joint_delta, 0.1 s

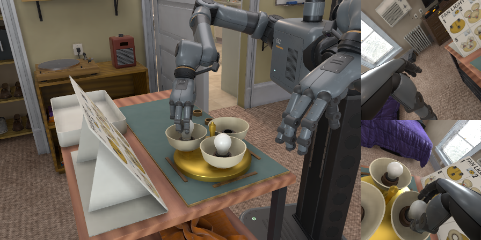R joints 104 33 -94 101 88 -36 28, 512 179 125, 0 0 -100, 38 92 0, 53, tips 16 12 124, 27 81 125, 6 81 124, -13 41 66. L joints -23 66 64 121 74 -100 21, 351 572 277, 0 0 -100, -94 -35 0, 96, tips 17 13 122, 29 -106 123, 6 -107 125, -18 -107 121. Torso joints 580. Camera 630 1012 518, -11 -90 -41, -99 13 -3

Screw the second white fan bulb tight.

R408475624419646402155501t500500500i501501500m500500500r500500500 L500501500499500500500500
